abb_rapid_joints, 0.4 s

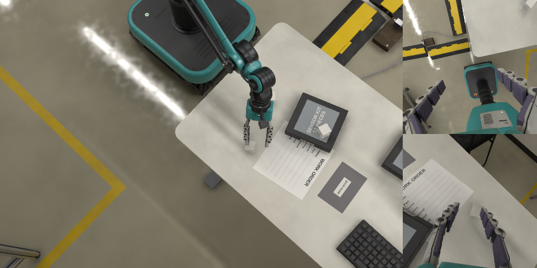R joints 9 65 130 -23 69 50, 775 -383 77, 30 -41 -86, -81 -58 -1, 54. L joints -12 21 125 0 90 12, 517 71 247, 0 0 -100, 0 -100 0, 116. Torso joints 156. Camera 1088 -754 1779, -26 15 -95, 73 68 -10
T_ROB_R: MoveAbsJ [8.6,65.5,129.8,-22.6,68.9,50.4], vmax, fine, tool0;
T_ROB_R: g_MoveTo 53.9;
T_ROB_L: MoveAbsJ [-12.4,21.1,125.1,0.0,89.9,12.3], vmax, fine, tool0;
T_ROB_L: g_MoveTo 116.0;
Set_torso [156.0];

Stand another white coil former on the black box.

T_ROB_R: MoveAbsJ [10.1,65.3,131.4,-22.8,69.2,50.6], vmax, fine, tool0;
